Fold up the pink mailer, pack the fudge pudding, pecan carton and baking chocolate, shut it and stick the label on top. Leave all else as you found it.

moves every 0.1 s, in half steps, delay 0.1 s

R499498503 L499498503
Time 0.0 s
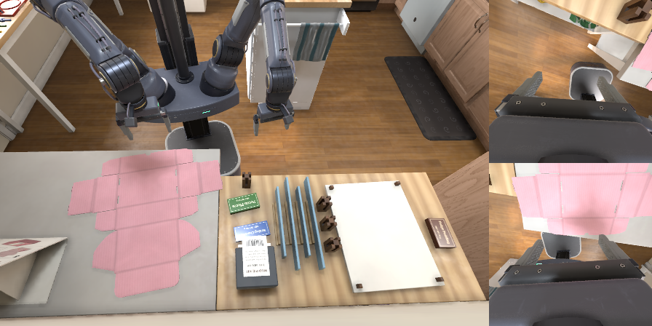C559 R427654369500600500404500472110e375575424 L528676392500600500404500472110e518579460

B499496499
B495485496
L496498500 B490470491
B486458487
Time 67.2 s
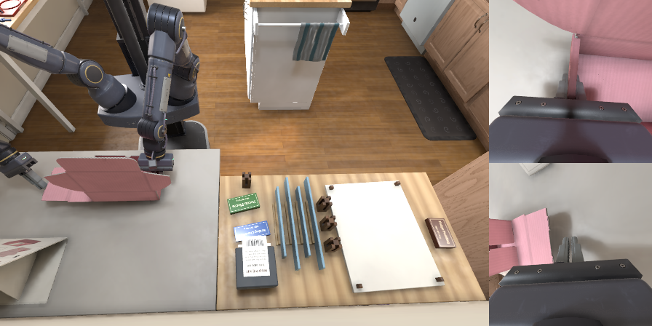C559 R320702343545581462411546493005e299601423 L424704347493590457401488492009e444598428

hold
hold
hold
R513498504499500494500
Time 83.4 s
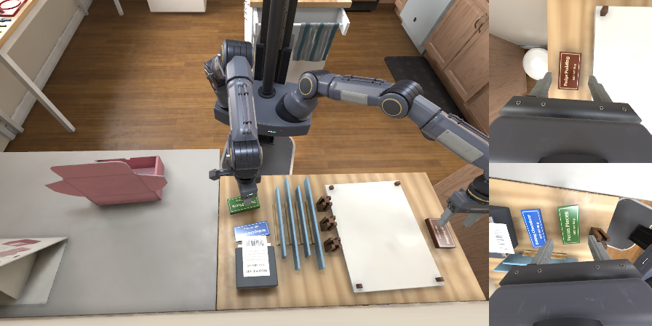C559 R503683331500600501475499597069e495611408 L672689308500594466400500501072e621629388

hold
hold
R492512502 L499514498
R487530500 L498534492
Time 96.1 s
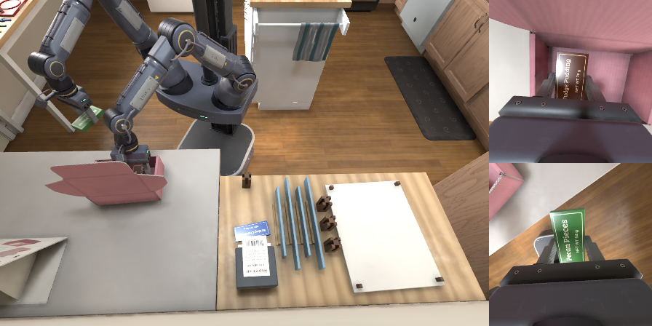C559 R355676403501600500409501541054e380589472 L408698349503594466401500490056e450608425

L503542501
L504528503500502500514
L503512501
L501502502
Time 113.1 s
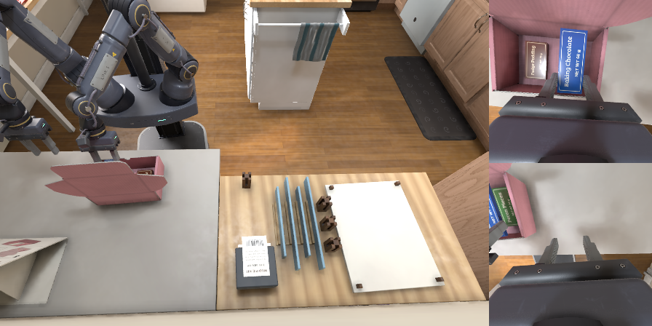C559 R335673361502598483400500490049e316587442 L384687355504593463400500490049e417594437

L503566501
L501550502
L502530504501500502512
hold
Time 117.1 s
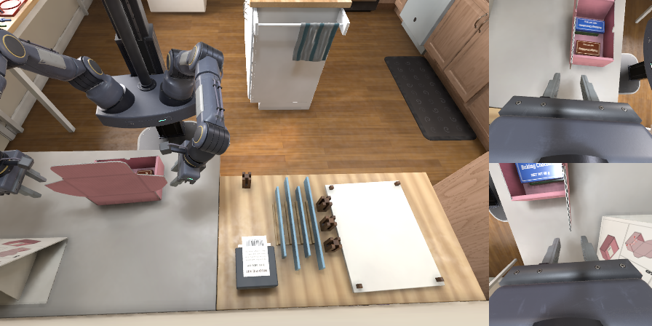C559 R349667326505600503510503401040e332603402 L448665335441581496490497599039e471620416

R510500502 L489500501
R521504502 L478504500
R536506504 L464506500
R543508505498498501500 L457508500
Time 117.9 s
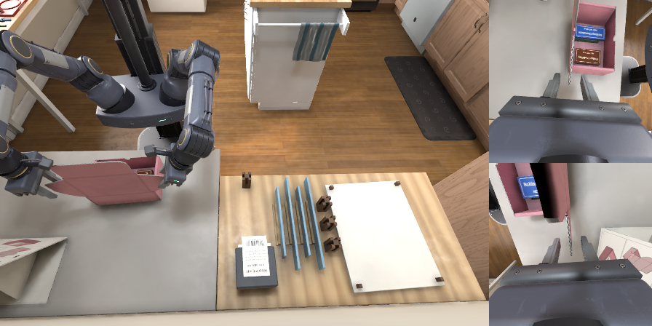C559 R359670326505600503510503401040e336604401 L438667335441581496490497599039e469618415

R499498503 L499498503
hold
hold
R499498503498502501500 L500498504497498499500
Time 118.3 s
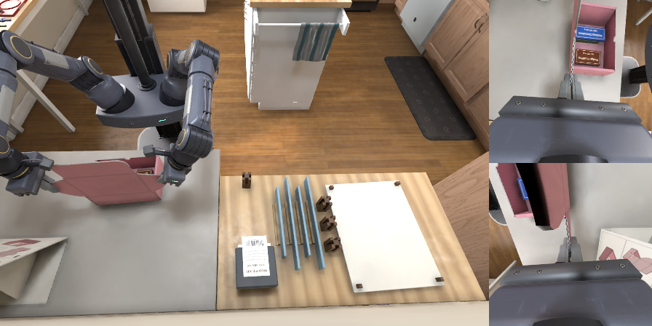C559 R359670326505600503510502401002e337604401 L437667335441581496490497599002e469618415

R498498510496514500500 L498498510497486499500
R498498519496528500500 L496498518495472498500
R499500528493542499500e502472535 L492498529493458499500
R502500535492554497500 L489500535493446499500
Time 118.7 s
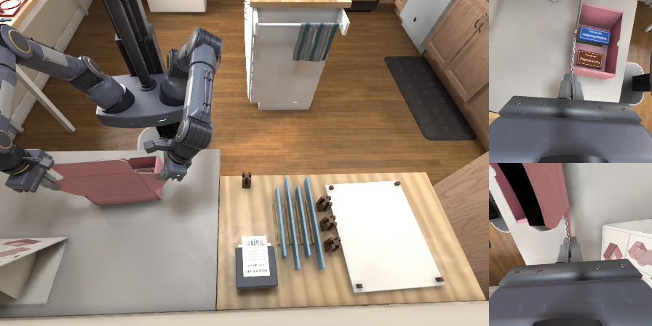C559 R359670330505600498491499400002e336600406 L437667338444581482470501596002e471608427

R506502538489562497500 L484502535489440501500
R509504540487564496500 L481504537485436501500
R512508541483564493500 L476508537481436503500
R516510539481562489500 L474510538479440504500
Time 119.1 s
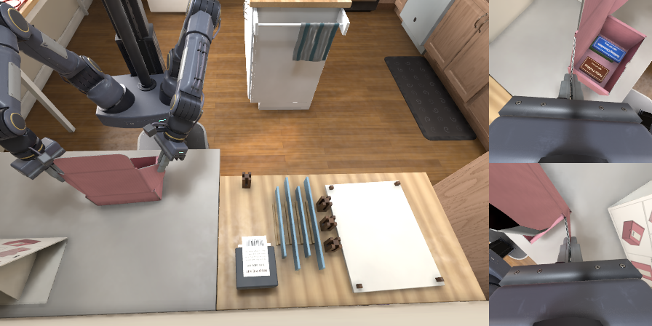C559 R361671338506599485447491416002e335592419 L433668345459576449430510571002e468595447

R514510531484552490500 L477510530482450505500
R511508521489538492500 L481508519487464505500
R511506517489532492500 L482508514491470505500
R511506517492532493500 L482508514491470505500
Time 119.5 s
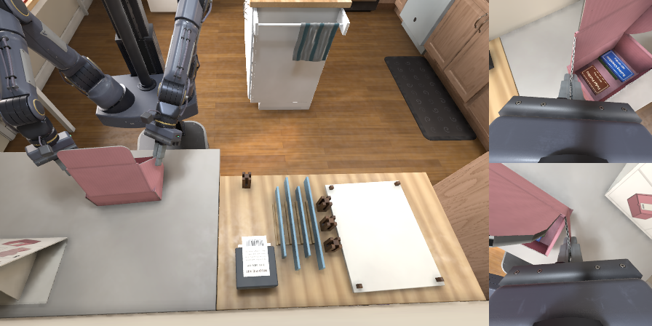C559 R364673343506596474424487436002e334589426 L430670350474568432412513546002e462590455

R512504514494530492500 L482508514492472506500
R510504511496528493500 L483506511495474507500
R510502511496528493500 L484506508496474506500
R512502510495530491500 L481508507496472506500
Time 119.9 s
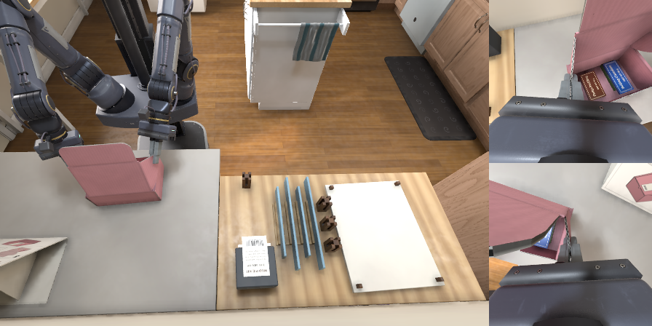C559 R366674345505595468411490455002e335587430 L427671352487563423404510525002e448586457

R516502510499538489500 L479506507498464510500
R521500510500544487500 L476506506497456513500
R519504511494542488500 L476508506492458511500
R514510511486532489500e524494526 L480514508484470508500
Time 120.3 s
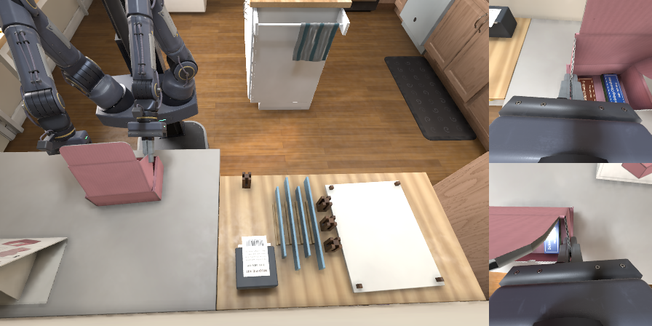C559 R370675347504594465402498483002e338587432 L423672353505559420400502496002e420586459

R508516512475520490500e520492535 L489520513475482504500
R502522513468506494500 L497526515470494498500
R500526513465500498500 L499530516464500496500
R500526513465500498500 L499530516464500496500
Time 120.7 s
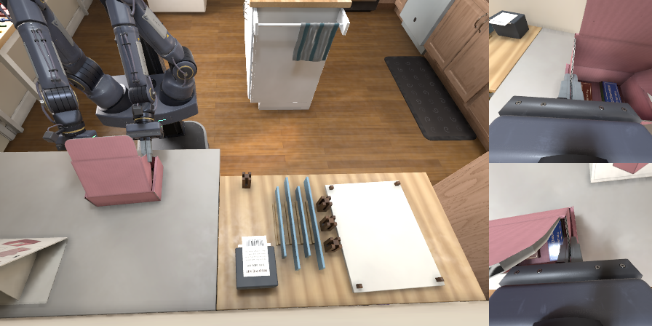C559 R371680349506582443400503494002e345585441 L420677356512538408401497485002e400593456

R501522511471502497500 L499526512471500497500
R500518509477502498520 L499522507478500496500
R500508504487500500500 L500514504487500497500
hold
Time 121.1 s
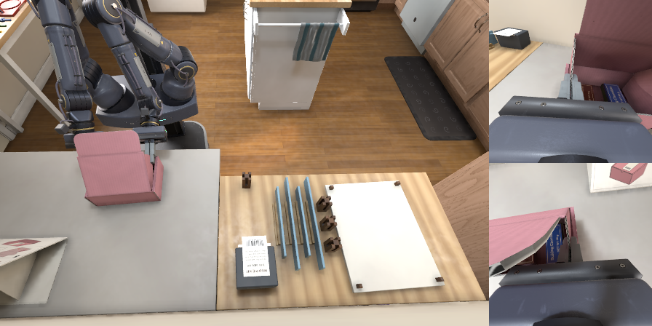C559 R371683351507571430400503493005e359587447 L420681357513521403401497486002e392600448

hold
R500498504
R498484517
R497466533
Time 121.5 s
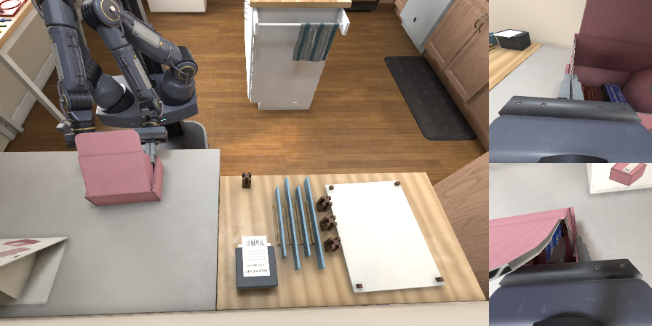C559 R371683351507571430400503493022e361587448 L420681357513521403401497486002e390602446

R490448550
R480444557503502501500
R449468540516512510500
R422490515529520521500
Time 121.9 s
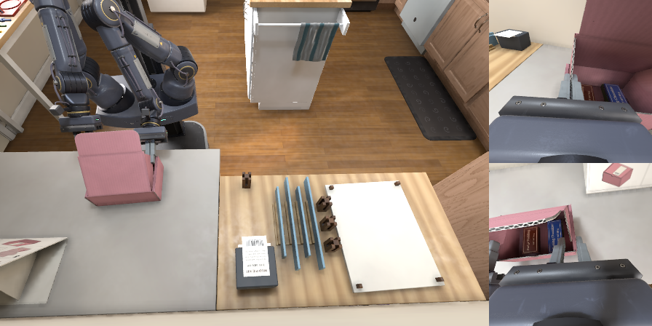C559 R368673362506572431400502494022e349584461 L420681358513521403401497486002e390602446

R431488502533508528500
R462472500529486530500
R496454502525466532500
R520442503521454532500
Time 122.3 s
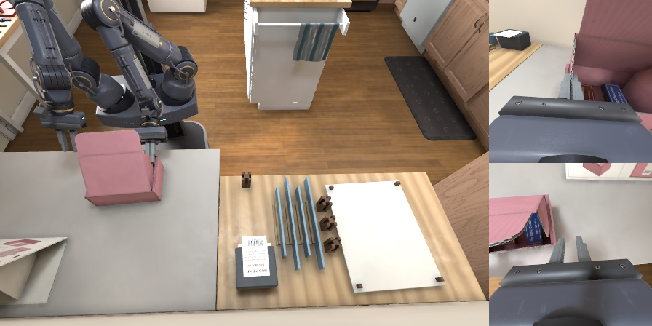C559 R356669362490585448402483491022e336583457 L420681358513521403401497486002e390602446

R528434506520446530500
R528434506523444531540
R529434503523446531500
R531436504522446529500
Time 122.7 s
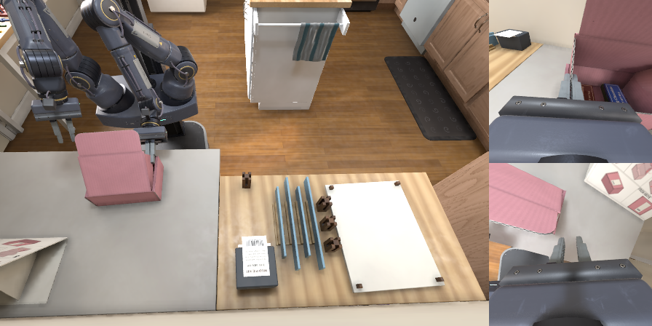C559 R362655363488590459419467451022e330583453 L420681358513521403401497486002e390602446

R535438502521444527500
R543444496520444526500
R565458487517440516500
R587472478516436505500
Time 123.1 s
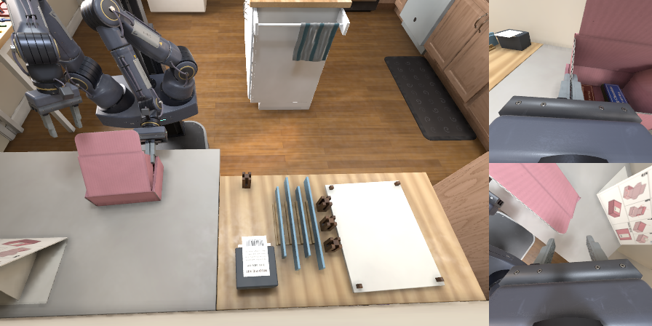C559 R371642362486594468454465419062e337583449 L420681358513521403401497486002e390602446

R600478471516436501500
R600482471515438499500
R592500477513448498500
R578518485508460498500e551522460
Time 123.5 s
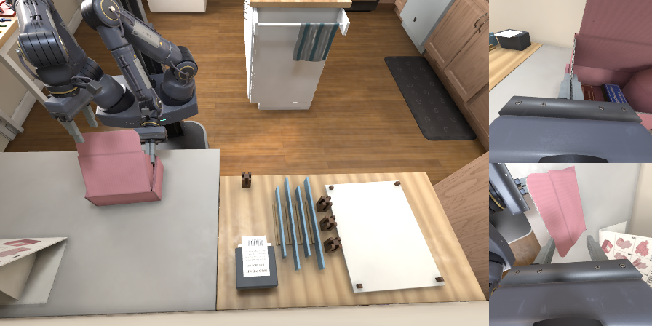C559 R394639355500597477501477403062e352587434 L420681358513521403401497486002e390602447

R553528493504478500500
R530530501
R515522503499498498500
R506512504
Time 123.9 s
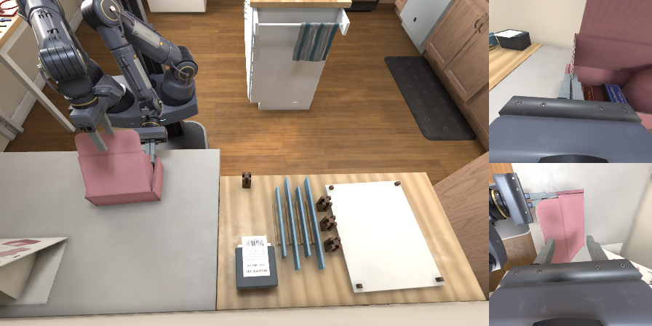C559 R402645354502598479510479403062e357590431 L420681358513521403401497486002e390602447

R501504502
hold
hold
R497510513
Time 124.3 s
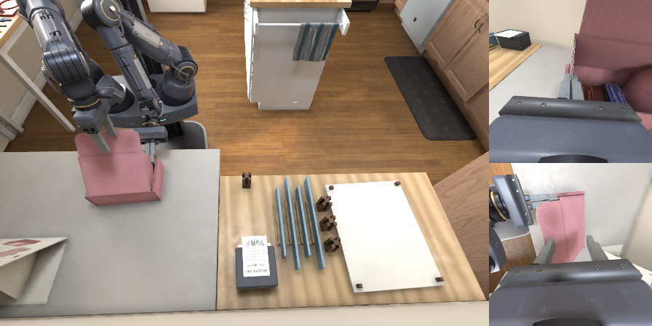C559 R402646354502598479511479403062e357590431 L420681358513521403401497486002e390602447

R495522521
R494528523
R496528522
R497534520
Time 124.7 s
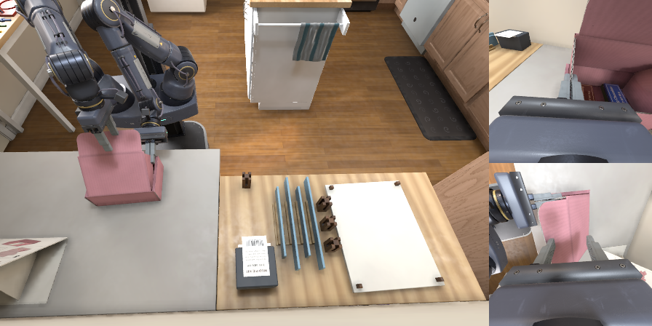C559 R402650358503598479511479403062e355589434 L420681358513520403401497486002e390602447

R498540517
R498542510
R500542504
R499538498
